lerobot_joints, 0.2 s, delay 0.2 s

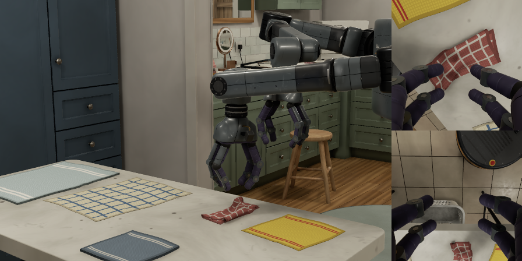R joints 104 31 -100 127 98 -81 -43, 450 40 889, 0 0 -100, -73 68 0, 70, tips 22 -45 176, 22 45 176, -22 45 176, -22 -44 176. L joints 90 55 -97 90 -92 82 50, 628 240 820, 3 2 -100, 97 25 3, 40, tips 22 30 176, 22 -30 176, -22 -30 176, -22 30 176. Torso joints 535. Camera 859 1750 1256, -8 -98 -19, -100 9 -1
{"right_j1.pos": 103.7, "right_j2.pos": 30.9, "right_j3.pos": -99.5, "right_j4.pos": 126.8, "right_j5.pos": 97.8, "right_j6.pos": -80.9, "right_j7.pos": -42.5, "right_grip.pos": 47, "right_thumb_x.pos": 22.2, "right_thumb_y.pos": -44.9, "right_thumb_z.pos": 175.9, "right_index_x.pos": 22.1, "right_index_y.pos": 44.7, "right_index_z.pos": 176.2, "right_middle_x.pos": -22.1, "right_middle_y.pos": 44.7, "right_middle_z.pos": 176.3, "right_ring_x.pos": -22.1, "right_ring_y.pos": -44.1, "right_ring_z.pos": 176.1, "left_j1.pos": 89.7, "left_j2.pos": 55.4, "left_j3.pos": -97.0, "left_j4.pos": 90.4, "left_j5.pos": -92.0, "left_j6.pos": 82.0, "left_j7.pos": 50.0, "left_grip.pos": 27, "left_thumb_x.pos": 22.1, "left_thumb_y.pos": 29.7, "left_thumb_z.pos": 176.0, "left_index_x.pos": 22.1, "left_index_y.pos": -29.8, "left_index_z.pos": 175.9, "left_middle_x.pos": -22.1, "left_middle_y.pos": -29.7, "left_middle_z.pos": 176.0, "left_ring_x.pos": -22.1, "left_ring_y.pos": 29.7, "left_ring_z.pos": 175.9, "t1.pos": 535.0}

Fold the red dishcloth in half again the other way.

{"right_j1.pos": 103.6, "right_j2.pos": 30.7, "right_j3.pos": -99.7, "right_j4.pos": 126.6, "right_j5.pos": 97.7, "right_j6.pos": -80.8, "right_j7.pos": -42.6, "right_grip.pos": 47, "right_thumb_x.pos": 22.2, "right_thumb_y.pos": -45.0, "right_thumb_z.pos": 175.8, "right_index_x.pos": 22.1, "right_index_y.pos": 44.9, "right_index_z.pos": 176.2, "right_middle_x.pos": -22.1, "right_middle_y.pos": 45.0, "right_middle_z.pos": 176.3, "right_ring_x.pos": -22.1, "right_ring_y.pos": -43.9, "right_ring_z.pos": 175.5, "left_j1.pos": 88.9, "left_j2.pos": 55.8, "left_j3.pos": -97.9, "left_j4.pos": 95.7, "left_j5.pos": -93.6, "left_j6.pos": 80.8, "left_j7.pos": 72.7, "left_grip.pos": 27, "left_thumb_x.pos": 22.1, "left_thumb_y.pos": 29.8, "left_thumb_z.pos": 176.3, "left_index_x.pos": 22.1, "left_index_y.pos": -30.2, "left_index_z.pos": 176.1, "left_middle_x.pos": -22.1, "left_middle_y.pos": -30.1, "left_middle_z.pos": 176.1, "left_ring_x.pos": -22.1, "left_ring_y.pos": 30.1, "left_ring_z.pos": 176.0, "t1.pos": 536.9}
